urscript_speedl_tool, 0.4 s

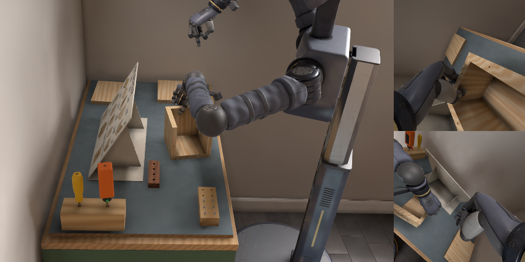R 61 695 1647, 0 100 0, -95 0 -31, 0, tips 21 44 80, 17 48 124, 6 44 74, -10 40 66, -22 38 60. L 11 941 1561, -34 94 5, -14 0 -99, 12, tips 16 -34 124, 18 -63 125, 4 -59 125, -12 -54 121, -27 -56 109. Base. Camera 1093, 4 55 83, 100 -8 0

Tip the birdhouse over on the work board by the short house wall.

speedl(in_tool([0.000, 0.000, 0.000, 0.00, 0.00, 0.00]), a=5) # right
rq_move(255) # right
set_thumb([0.000, 0.000, 0.000]) # right
set_index([0.000, 0.000, 0.000]) # right
set_middle([0.000, 0.000, 0.000]) # right
set_ring([0.000, 0.000, 0.000]) # right
set_little([0.000, 0.000, 0.000]) # right
speedl(in_tool([0.000, 0.000, 0.000, 0.00, 0.00, 0.00]), a=5) # left
rq_move(202) # left
set_thumb([0.011, 0.050, 0.015]) # left
set_index([-0.006, -0.049, 0.014]) # left
set_middle([-0.001, -0.023, 0.006]) # left
set_ring([-0.001, -0.018, 0.003]) # left
set_little([0.002, -0.012, 0.000]) # left
set_base([0.000, 0.000, 0.000])
